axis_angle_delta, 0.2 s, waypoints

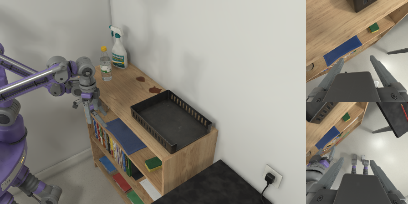R 435 85 460, 0 0 -100, 0 -100 0, 80. L 413 276 260, 40 13 -91, 29 -96 -1, 80. Camera 863 -899 1351, -13 77 -62, 99 16 -1

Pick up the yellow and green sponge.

right position: 0.0 0.0 0.0
left position: 3.0 -2.2 -3.7; rotation: 0.22 -0.80 0.55 5.4
